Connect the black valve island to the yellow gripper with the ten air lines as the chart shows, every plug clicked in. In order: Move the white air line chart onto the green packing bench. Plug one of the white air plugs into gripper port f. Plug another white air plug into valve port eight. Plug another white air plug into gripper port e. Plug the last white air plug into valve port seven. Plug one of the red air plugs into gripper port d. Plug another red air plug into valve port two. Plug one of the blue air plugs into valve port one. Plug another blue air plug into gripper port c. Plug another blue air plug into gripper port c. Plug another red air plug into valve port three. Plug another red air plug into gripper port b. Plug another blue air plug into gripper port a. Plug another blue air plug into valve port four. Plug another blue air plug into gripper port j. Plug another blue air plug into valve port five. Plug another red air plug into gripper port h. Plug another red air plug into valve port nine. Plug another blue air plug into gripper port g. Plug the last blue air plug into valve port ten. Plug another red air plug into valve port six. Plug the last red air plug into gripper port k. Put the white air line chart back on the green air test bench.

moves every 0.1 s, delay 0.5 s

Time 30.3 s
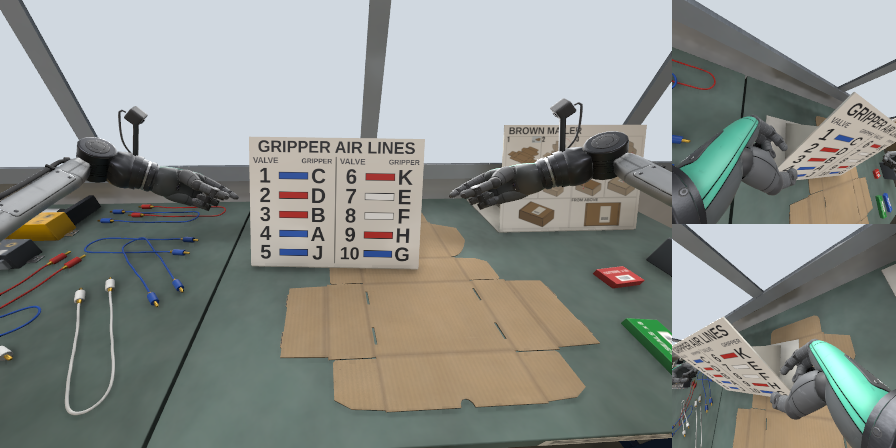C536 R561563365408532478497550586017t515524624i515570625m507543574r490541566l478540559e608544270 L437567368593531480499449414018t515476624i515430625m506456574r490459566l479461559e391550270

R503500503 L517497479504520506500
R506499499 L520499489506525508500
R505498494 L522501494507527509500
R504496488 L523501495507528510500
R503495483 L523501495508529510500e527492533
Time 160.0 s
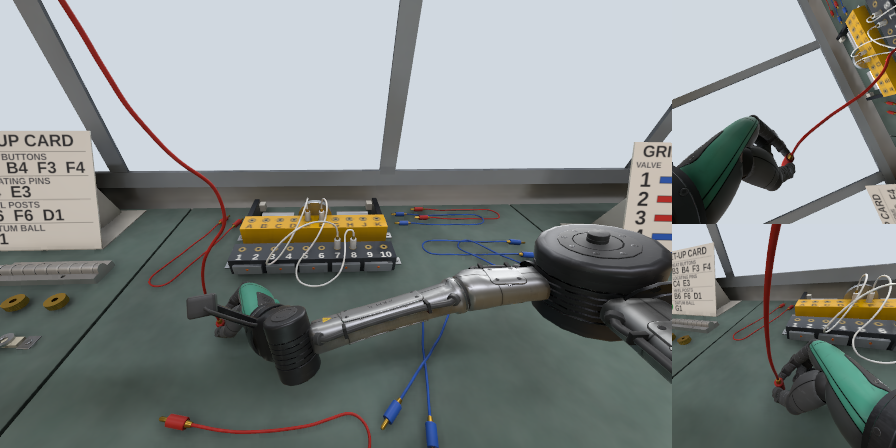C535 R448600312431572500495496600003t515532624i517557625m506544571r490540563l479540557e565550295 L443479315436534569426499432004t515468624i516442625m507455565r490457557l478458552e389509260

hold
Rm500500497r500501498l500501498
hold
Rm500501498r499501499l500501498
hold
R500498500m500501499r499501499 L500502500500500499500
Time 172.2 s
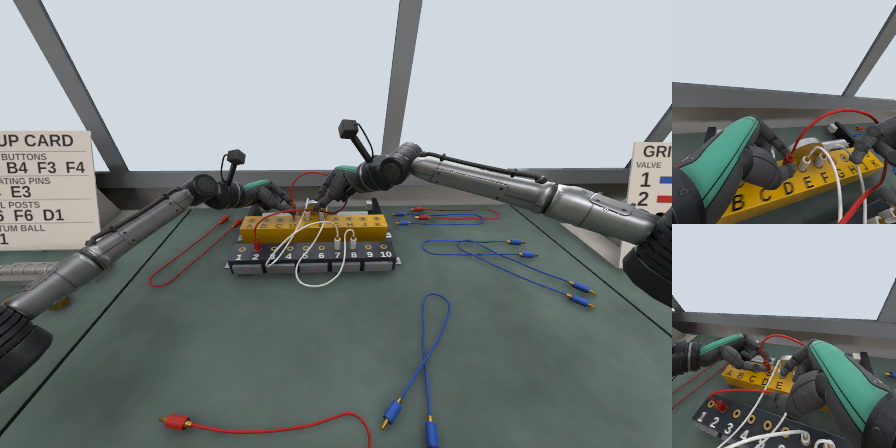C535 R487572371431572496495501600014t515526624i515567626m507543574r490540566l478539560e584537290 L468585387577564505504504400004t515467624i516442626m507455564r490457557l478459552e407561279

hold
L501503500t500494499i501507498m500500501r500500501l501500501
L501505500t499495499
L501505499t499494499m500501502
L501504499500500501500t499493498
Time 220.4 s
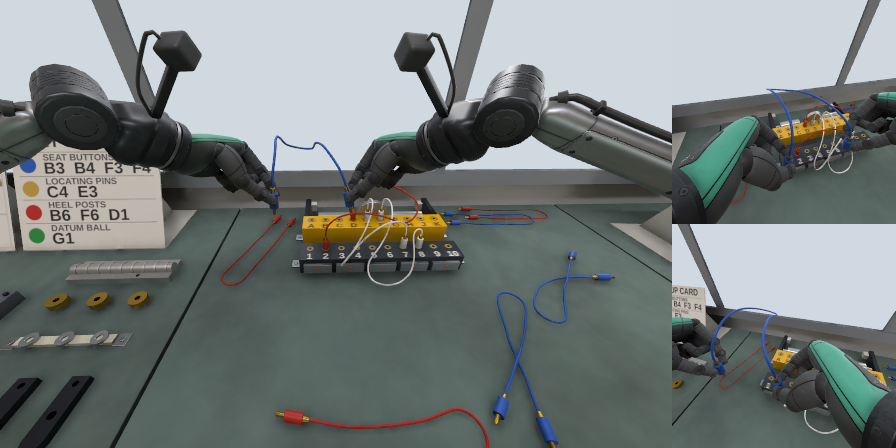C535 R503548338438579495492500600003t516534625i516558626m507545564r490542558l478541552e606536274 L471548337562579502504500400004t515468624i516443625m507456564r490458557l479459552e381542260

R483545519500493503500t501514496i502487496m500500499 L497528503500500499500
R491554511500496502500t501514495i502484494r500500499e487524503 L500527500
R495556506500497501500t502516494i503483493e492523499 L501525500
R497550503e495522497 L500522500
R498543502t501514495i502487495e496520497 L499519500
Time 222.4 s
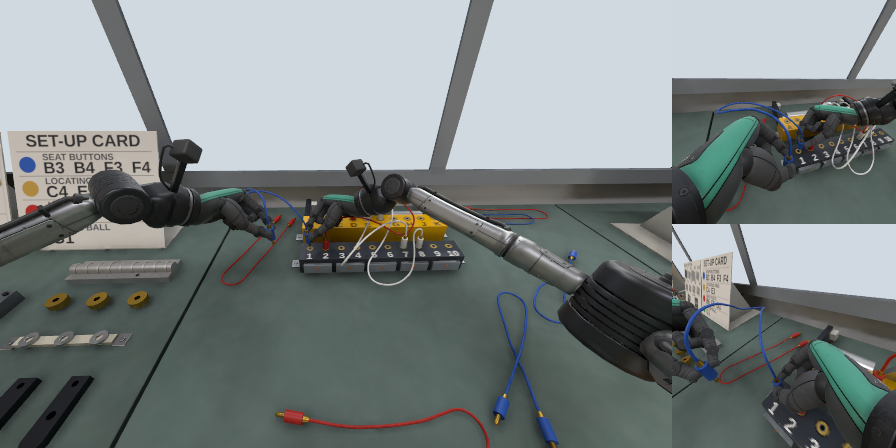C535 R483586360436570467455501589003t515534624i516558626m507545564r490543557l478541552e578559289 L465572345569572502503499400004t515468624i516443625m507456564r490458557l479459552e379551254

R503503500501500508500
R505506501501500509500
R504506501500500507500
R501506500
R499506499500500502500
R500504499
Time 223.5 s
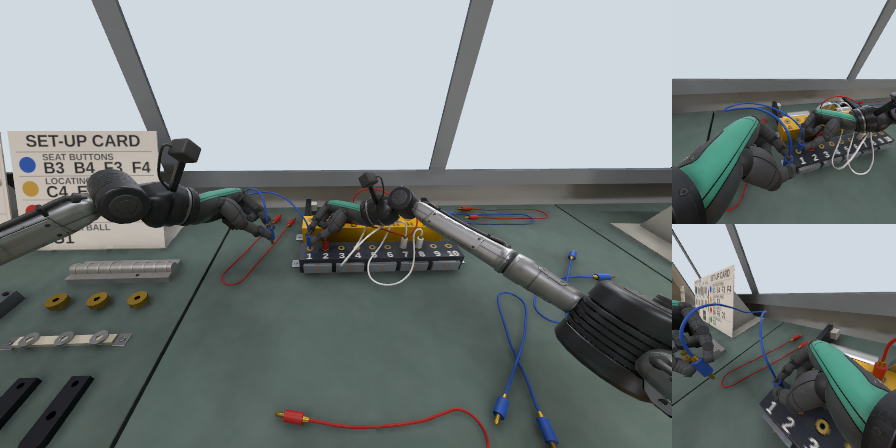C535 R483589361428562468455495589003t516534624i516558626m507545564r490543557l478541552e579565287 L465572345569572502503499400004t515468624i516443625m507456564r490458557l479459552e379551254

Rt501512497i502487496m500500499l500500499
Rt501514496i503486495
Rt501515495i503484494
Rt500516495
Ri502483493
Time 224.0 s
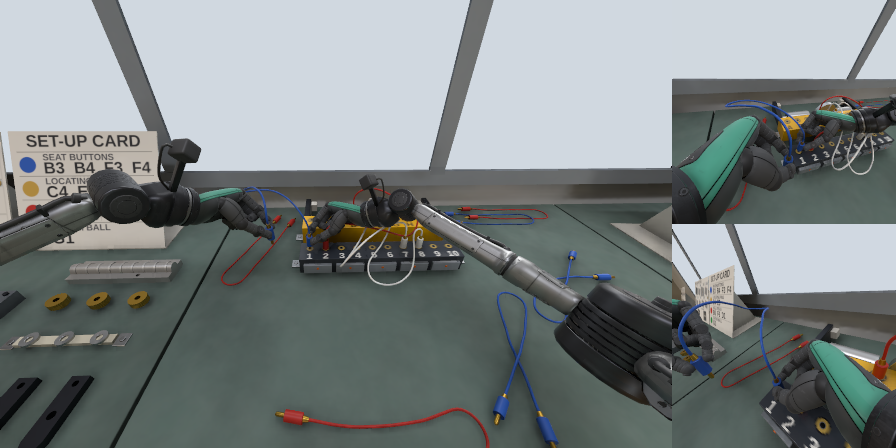C535 R483589361428562468455495589003t516533624i516557626m507545564r490543557l478541552e579565287 L465572345569572502503499400004t515468624i516443625m507456564r490458557l479459552e379551254

hold
Ri501484494
R499502499t500513496i500486495
R498504499t500512497i500488496
R498504499t500511497i501488496
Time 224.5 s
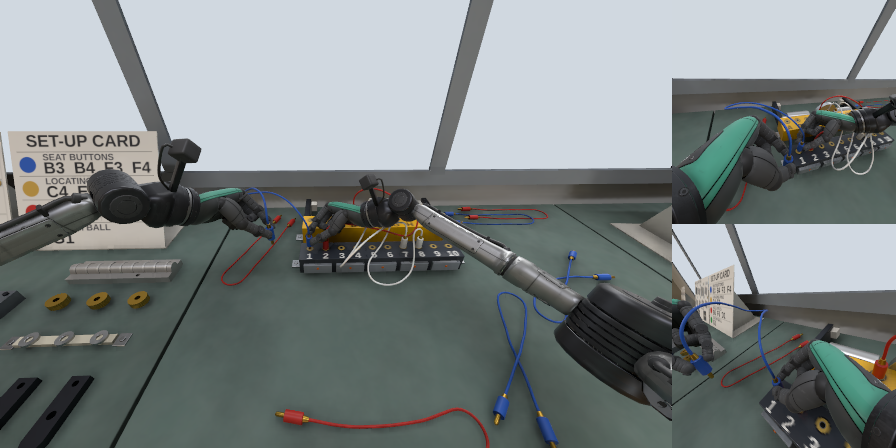C535 R483589361428562468455495589002t516534624i518557626m507545563r490543556l478541551e579565287 L465572345569572502503499400004t516468624i516443626m507456564r490458557l479459552e379551254

R499503499500500498500t500510497i502489496
R499502499503500493500
R498501499505500488500
R497501498506501486500t500509498i501490497
R497501497507501485500
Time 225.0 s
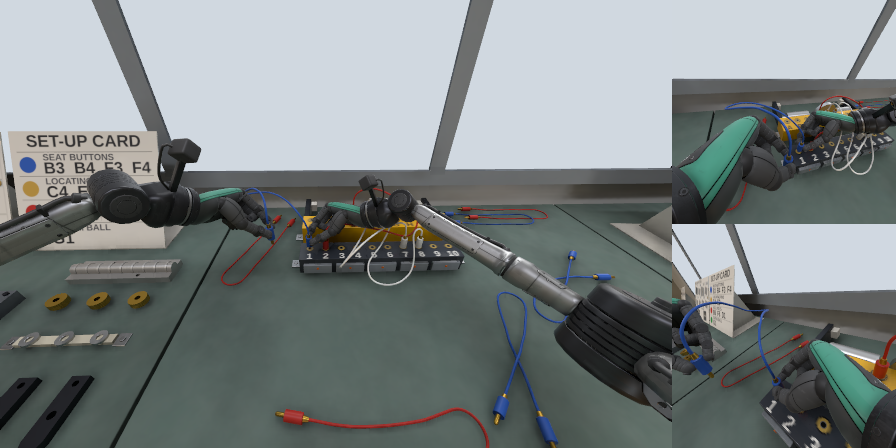C535 R483589361428562468455494589002t516534625i516557626m507545563r490543556l478541551e578565287 L465572345569572502503500400004t516468624i516443626m507456564r490458557l479459552e379551254

R498500498507500485500e500479506
R498501499506500487500
R499502499502500496500i502490497m500500501l501500501
R501504500498500503500
hold
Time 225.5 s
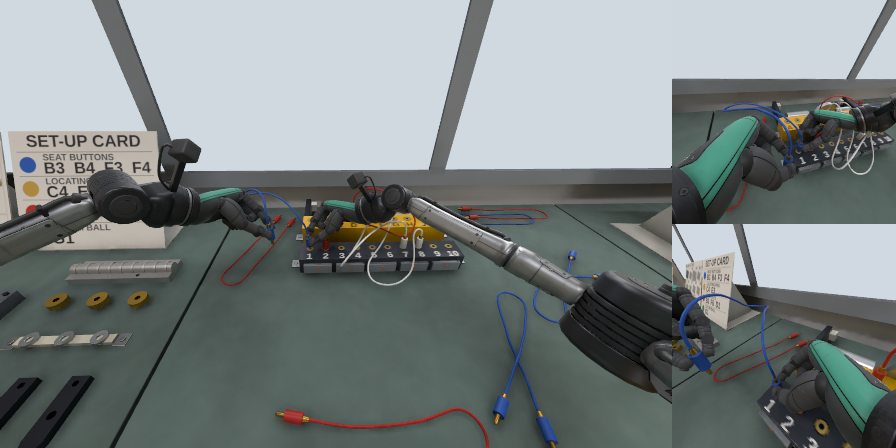C535 R483589361437573473455495589003t516533625i516557626m507545563r490543556l478541551e579561288 L465572345569572502503499400004t516468624i516443626m507456564r490458557l479459552e379551254

R500503500499500501500
hold
hold
R500503499
hold
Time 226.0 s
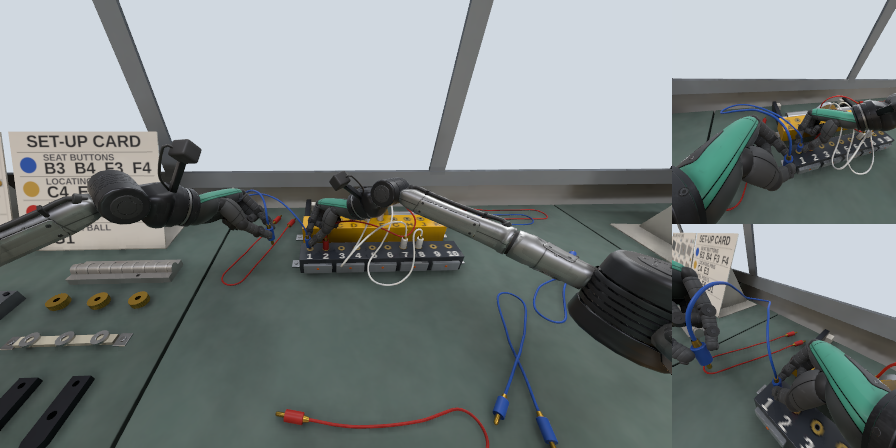C535 R483590361447582478455495589003t517533625i516557626m507545564r490543557l478541552e579556290 L465572345569572502503499400004t516468624i516443626m507456564r490458557l479459552e379551254

Rt500516495i502483494m500499501r500499501l500500501
R500504500t502527489i505472487r500499502
R500506500t503536482i507464479r500500501
R501510499t503536482m500501499r500501499l500500499
R501513499t503536482i508464479
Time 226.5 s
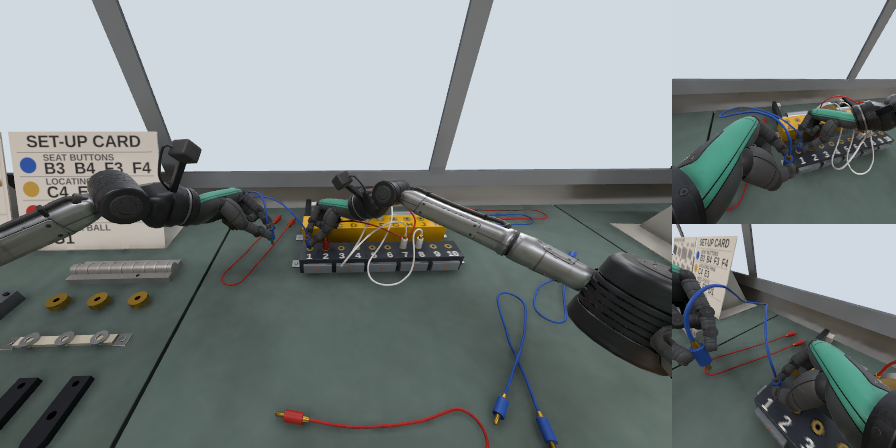C535 R483590361446581478455495589003t517533625i516557626m507545564r490543557l479541552e579556290 L465572345569572502503500400004t516468624i516443626m507456564r490458557l479459552e379551254

R500515499t501535483
R497510499t502526487i506473484m500500499r500500499
Rt502521490i505478488
Rt499503500i500498499m499498510r500497509l501498508
R497504498t500504500i501496499m499499509r500498508l501498506
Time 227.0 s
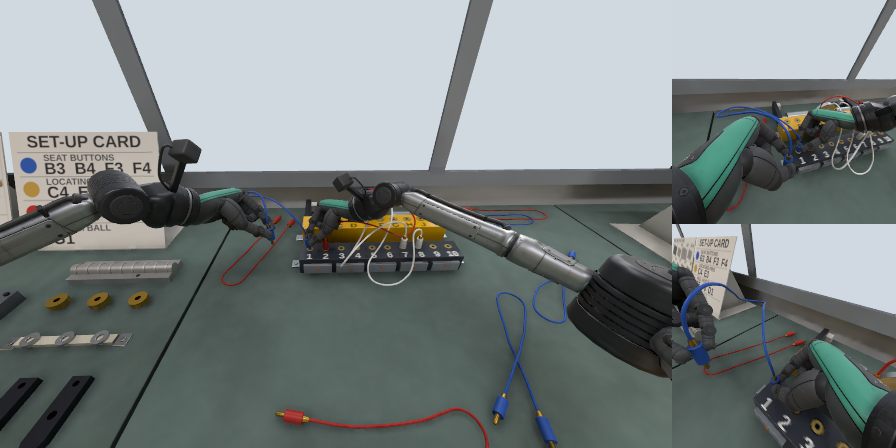C535 R483592361446581478455495589000t517542622i517550624m507545564r490543557l478541552e579557289 L464572345569572502503500400004t516468624i516443626m507456564r490458557l479459552e379551254

R498504497t500505499i501495498m500500506r500499505
R497503496t500503499i501495499m500501500
R496503496t500503499m500500499r500500499l500500499
R495503497i501494498
R494502497
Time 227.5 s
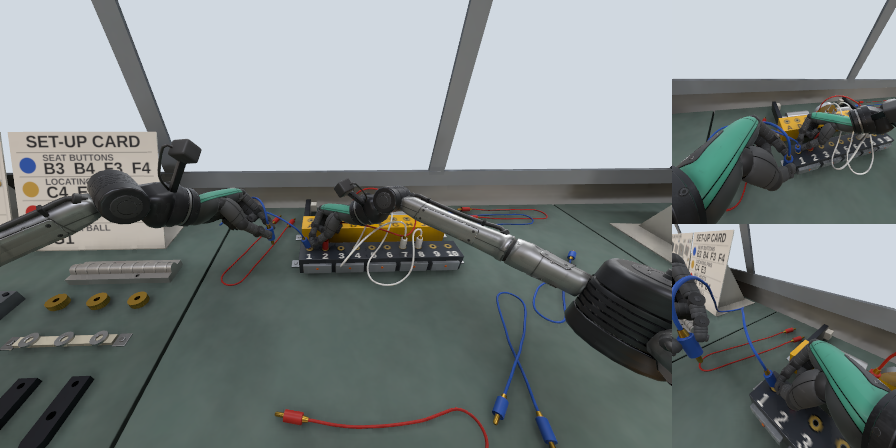C535 R484594361446581478455495589000t516541623i517552625m506543571r490540563l479539557e579558289 L464572345569572502503500400004t516468624i516443626m507456564r490458557l479459552e379551254

R495498497
R495496497
R496497497
Rt500505499i501494498 Lt500494498i501509497
Rt500506498i501493497
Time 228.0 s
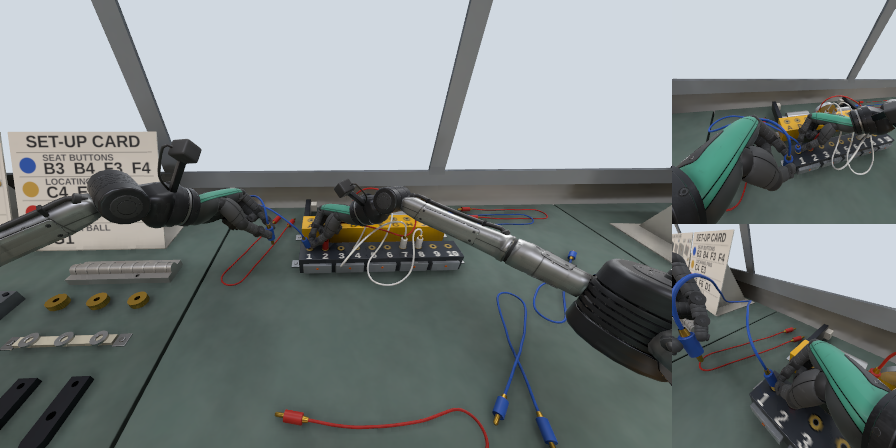C535 R484593361446581478456495589000t515541623i517553625m506544571r490540563l478539557e579558289 L464572345569572502503499400004t516468624i516443626m507456564r490458557l479459552e378551254

Rt500507498i501492497m500500499r500501499
Rt500508497i501491497
Rt501509496i502490496m500500499l501501499 L500500500
Rt501510496i502489495m500500499r500500499
Rt501511496i502488495m500500499
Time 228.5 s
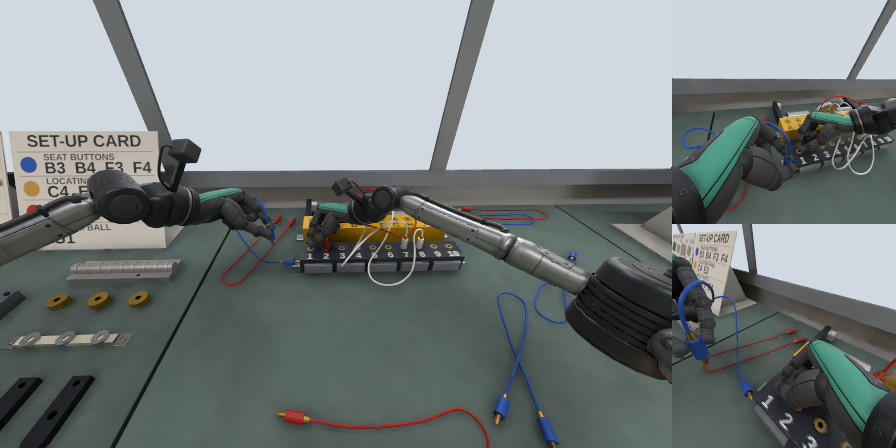C535 R483592360447581477455495589000t516541624i517552625m506544571r490540563l478539557e579557289 L465572345569572502503499400004t515469624i516443626m507456564r490458557l479459552e379551254

Rt501513496i502487495m500500499r500500499l500500499
Rt501514495i502486494m500500499
Rt502515494i503485493m500500499r500500499l500500499
Rt502516493i504483492m500500499
Rt502517493i504482492m500500499r500500499
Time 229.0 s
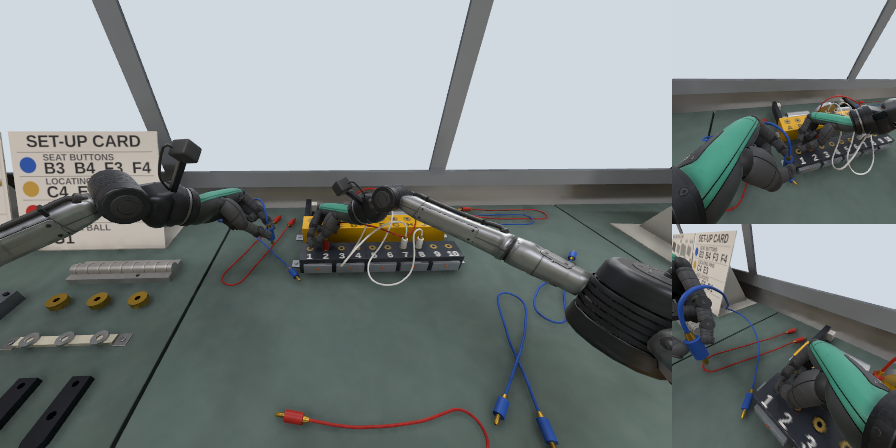C535 R483592360447581477455495589000t515541623i517551624m506544569r490541562l479540556e579557289 L465572345569572502503499400004t515469624i516443625m507456564r490458557l479459552e379551254

Rt502518492i504481491m500500499l500500499
Rt502519492i504480491m500500499r500501499
Ri504480490
Rt502513494i503486493m500500501l500500501
Rt501496499i500504499m500500504r500500502l501499503
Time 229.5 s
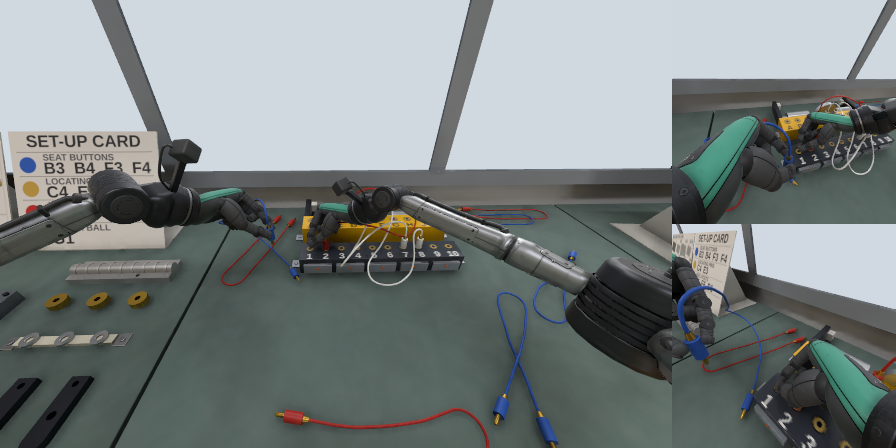C535 R483593360447581477455495589000t515542623i517551625m506544568r490541560l479540555e579557289 L465572345569572502503499400004t515469624i516443625m507456564r490458557l479459552e379551254

Rt500482501i498519501m500500506r500497504l500499504
R500499500t499480502i495521501m500500506r500497504l500500503
Rr500499505l500500503
Rr500500502
Rr500501501
Rr500501501
hold
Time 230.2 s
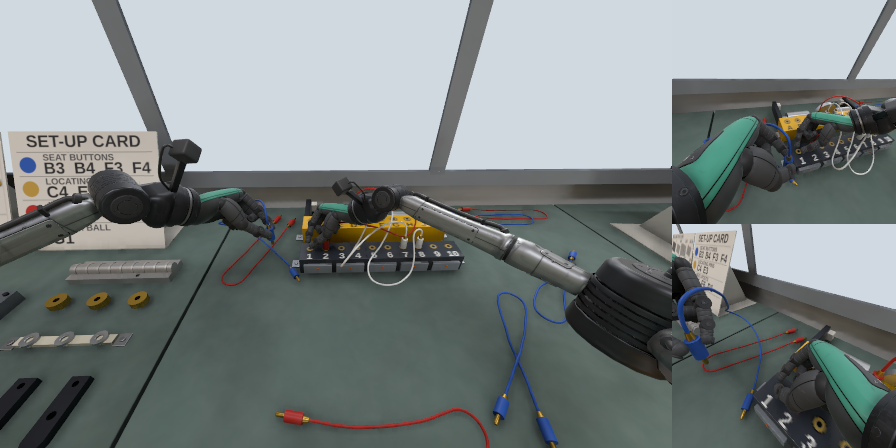C535 R483592360447581477455495589011t515528624i516566626m506544573r490539563l478539558e579557289 L465572345569572502503499400004t515469624i516443625m507456564r490458557l479459552e379551254

hold
L500494499501501502500
L501487498501503506500
L502476497501505511500
L502466496501507516500
R501498500 L503459496502509521500t501491498i502510497e512477523
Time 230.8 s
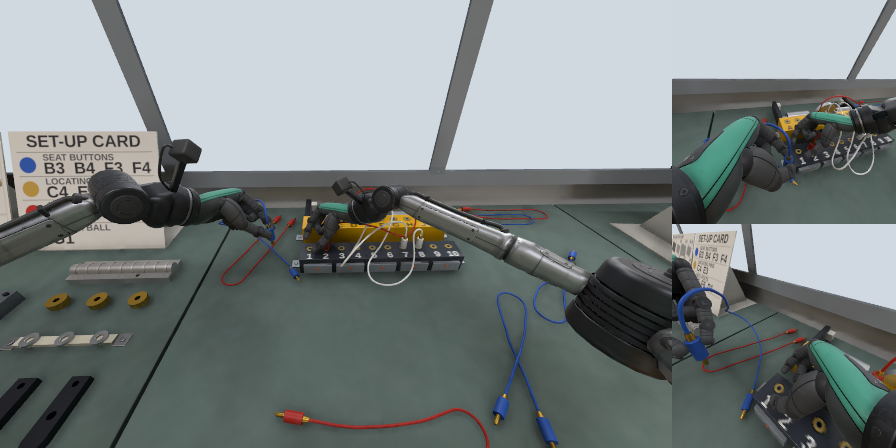C535 R483592360447581477455495589022t515521625i515572626m506544574r491540566l479539559e579557289 L465572345569572502503499400004t515469624i516443625m507456564r490458557l479459552e379551254

R502495500500500499500 L504456495502509523500t501490497i502511496r500499500e516472526
R503491501501500497500 L504455494502509523500t501488497i502512496m500499499r500499499l500499499e519471525
R504487502502500496500 L504454493503510523500t501486496i502514495e521470523
R505484502502500495500 L504455491505510523500t501485496i502515494e520470519
R506484501502500495500 L504457489507510524500t501485496i503516494e519470515
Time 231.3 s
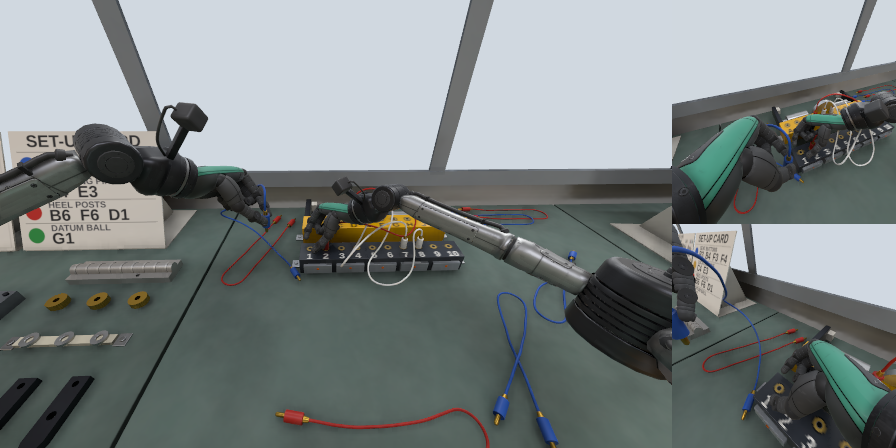C535 R483592360447581477455495589022t515521625i515572626m506544574r491541566l479539559e579557289 L465559343550586498493502400004t515469624i516444625m507456564r490458557l479459552e382544261

R506483502502501495500 L504458487509510524500e518467510
R505483502502500494500 L504458486510510524500
R505482501502500494500 L504459484511510524500
R505482501502500495500 L504460483511510524500
R506483502502500495500 L504460483511511524500
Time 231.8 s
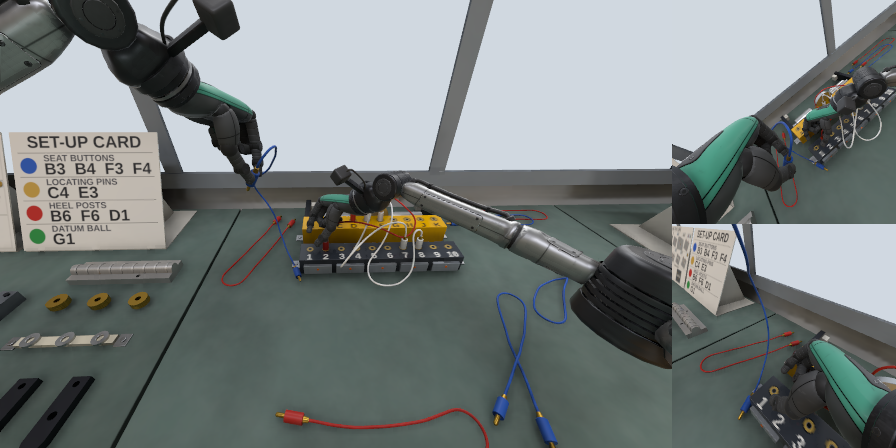C535 R485586361453586480455496589022t515521625i515572626m506544574r491541566l479539559e580552290 L465536339509600500474502403004t515468624i516444626m507455563r490457556l478458551e393528272

R506483502502500495500 L504460484511511524500
R505483502502500494500e499484502 L503461484511510524500
R505482502502500494500 L503461484511510523500e511474492
R505482502502500495500 L502460484511509520500t503485495e507476489
R505482502502500495500 L501460485511508518500
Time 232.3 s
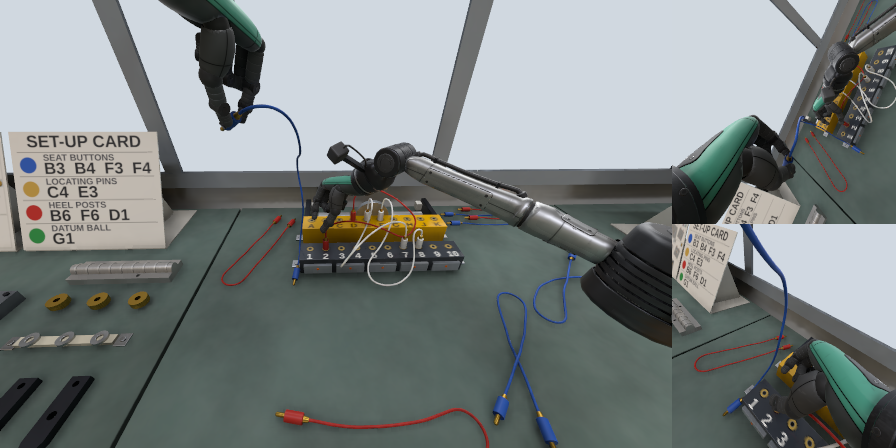C535 R489577363461591483455497589022t515521625i515572626m506544574r491541566l479539559e580546291 L465513332468592522454505411004t515468624i517444626m507455563r490457556l478458551e401512274

R505484502502500494500 L501460487510507515500
R505483502502500494500 L501460488510507512500
R505483502502501495500 L500460488510506510500
R505483501502501495500 L500460488509506510500
R505484501502500495500 L501460488509506510500e504485488
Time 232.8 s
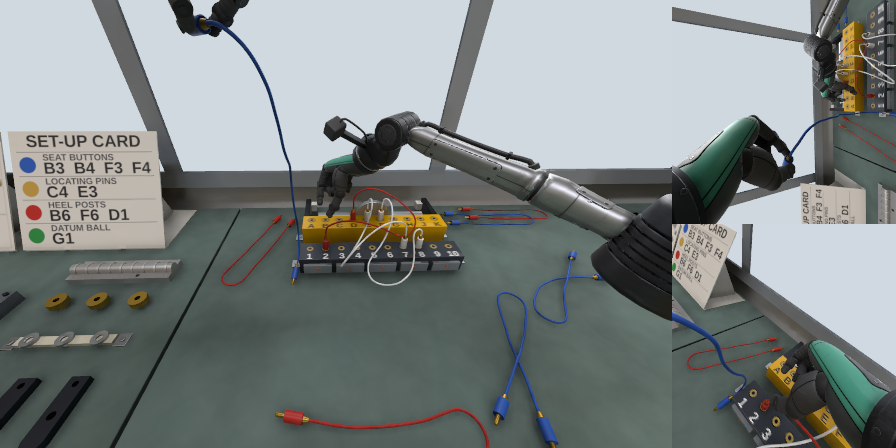C535 R492568364471595487455498589022t515521625i515572626m506544574r491541566l479539559e579538292 L465491325441566547438501421004t515468624i517444626m507455563r490457556l478458551e407499270

R505485502502500495500 L500463490509505509500e503486488
R504488501501500496500 L500472492507504507500
R502492501501500497500 L500482495504503504500
R501496501 L500491498502501502500
L500496499501500501500
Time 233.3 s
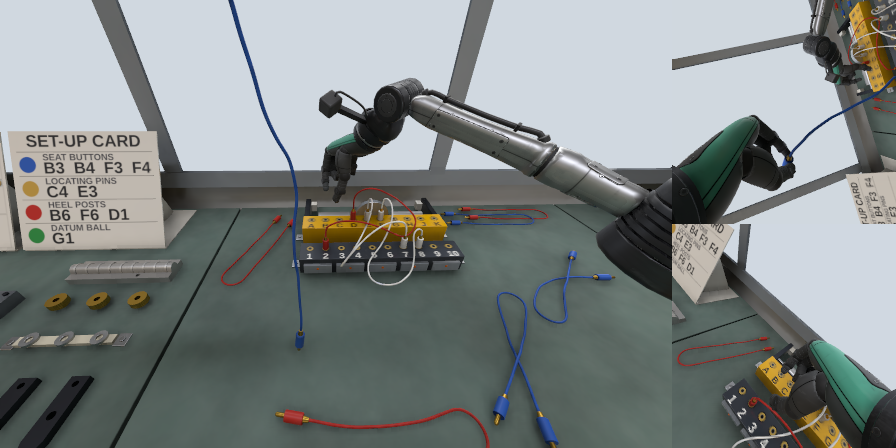C535 R495560365479597490455500589022t515521625i515572626m506544574r491541566l479539559e578534292 L465471320437546562430500429004t515468624i517444626m507455563r490457556l478458551e409493266

L500499500
Lt504485495
hold
hold
hold
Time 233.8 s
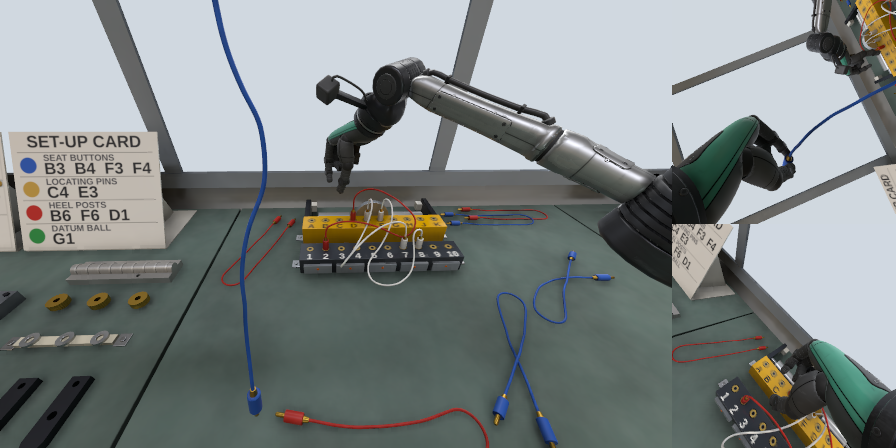C535 R497556366485598492455500589022t515521625i515572626m506544574r491541566l479539559e576530292 L465459318436534569426500432004t515468624i517444626m507455563r490457556l478458551e411488262

hold
hold
hold
hold
hold
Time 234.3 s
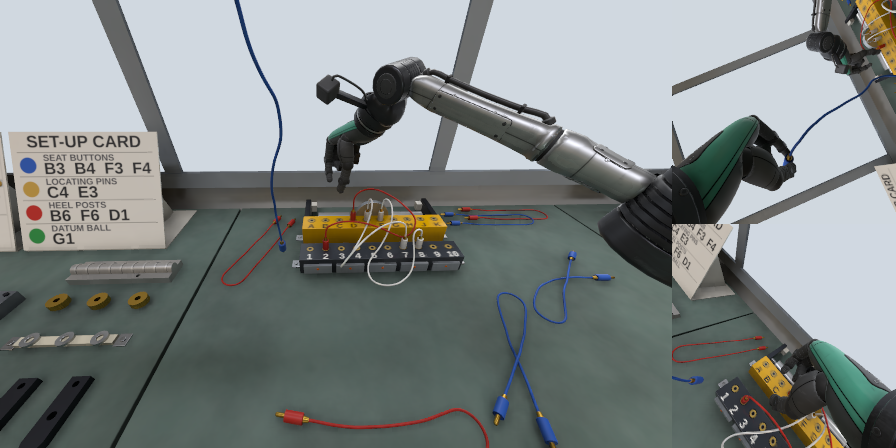C535 R497556366485598492455500589022t515521625i515572626m506544574r491541566l479539559e576530292 L465459318436534569426500432004t517468624i517444626m507455563r490457556l478458551e410488262

hold
hold
hold
hold
hold
